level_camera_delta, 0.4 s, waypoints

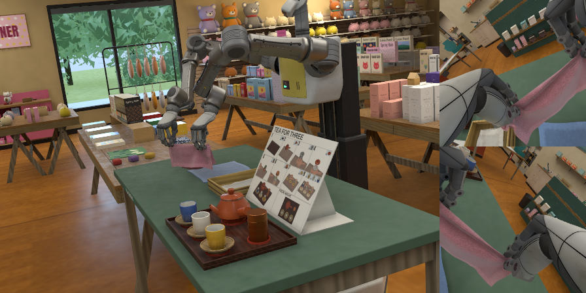R -272 421 2080, -1 100 0, -54 0 -84, 0, tips 16 33 133, 24 49 134, 6 51 135, -11 51 132. L -126 426 1982, -1 100 0, 70 0 71, 1, tips 18 -46 132, 25 -63 136, 6 -63 135, -11 -55 131. Base. Camera 593, -2 21 98, 99 11 0

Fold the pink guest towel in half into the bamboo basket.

R530500480500474499499t504537483i494482490m500488493r500500500 L550500510499475499499t504467482i496525488m499513494r500499500 B500500500
